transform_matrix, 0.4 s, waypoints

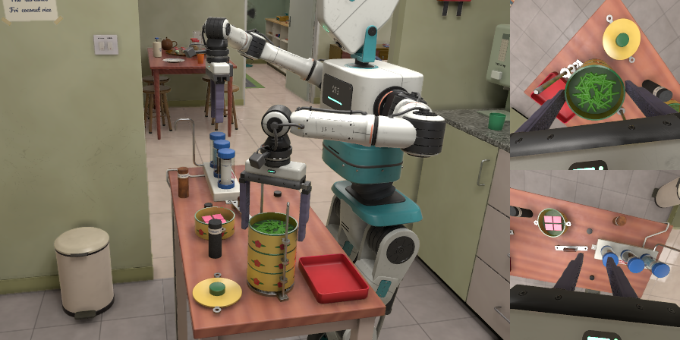R 500 -78 296, 0 0 -100, 0 -100 0, 50. L 466 394 147, 0 0 -100, 79 -62 0, 128. Base. Camera 800 1360 682, -27 -90 -36, -96 27 3
right matrix: 1.000 0.001 0.000 0.500 0.001 -1.000 0.001 -0.078 0.000 -0.001 -1.000 0.296; gripper: 0.050
left matrix: 0.618 0.786 -0.004 0.466 0.786 -0.618 -0.002 0.394 -0.004 -0.002 -1.000 0.147; gripper: 0.128
base: 0.000 0.000 0.000

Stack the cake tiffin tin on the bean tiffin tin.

left matrix: 0.618 0.786 -0.003 0.466 0.786 -0.618 -0.002 0.391 -0.003 -0.001 -1.000 0.168
